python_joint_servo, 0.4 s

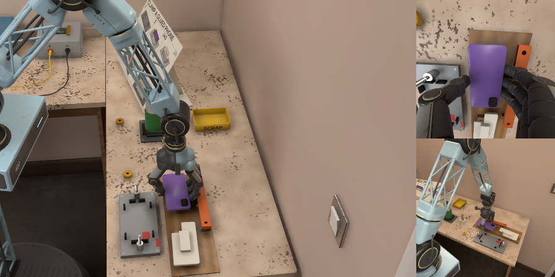R joints -4 34 0 121 0 25 -8, 611 45 894, 0 0 -100, 98 21 0, 66, tips 0 -45 175, 30 44 178, 0 45 178, -30 46 178. Torso joints 543. Camera 750 -1173 2114, -3 77 -64, 100 7 4
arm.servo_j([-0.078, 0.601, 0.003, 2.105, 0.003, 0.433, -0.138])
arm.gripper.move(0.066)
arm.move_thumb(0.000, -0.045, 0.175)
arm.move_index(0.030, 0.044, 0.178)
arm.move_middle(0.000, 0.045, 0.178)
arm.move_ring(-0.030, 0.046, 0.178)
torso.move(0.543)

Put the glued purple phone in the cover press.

arm.servo_j([-0.039, 0.491, 0.006, 2.149, 0.001, 0.501, -0.171])
arm.gripper.move(0.052)
arm.move_thumb(0.000, -0.024, 0.171)
arm.move_index(0.030, 0.032, 0.176)
arm.move_middle(0.000, 0.032, 0.176)
arm.move_ring(-0.030, 0.034, 0.177)
